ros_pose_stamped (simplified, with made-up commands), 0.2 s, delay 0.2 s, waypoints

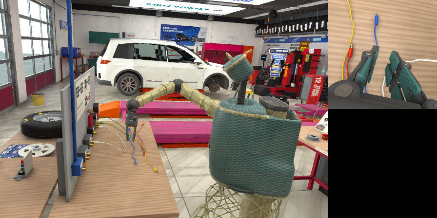R 716 -73 112, -8 45 -89, 99 16 0, 25. Base. Camera 359 1366 725, 10 -96 -26, -99 -11 6
pose: {position: {x: 0.7163, y: -0.0729, z: 0.1123}, orientation: {x: -0.631, y: -0.739, z: -0.151, w: 0.180}}
gripper: {position: 0.0250}
base: {forward: 0.0000, left: 0.0000, turn_left: 0.000}

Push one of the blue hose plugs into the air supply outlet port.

pose: {position: {x: 0.6760, y: -0.0135, z: 0.0718}, orientation: {x: -0.551, y: -0.801, z: -0.131, w: 0.194}}
base: {forward: 0.0001, left: 0.0000, turn_left: 0.000}
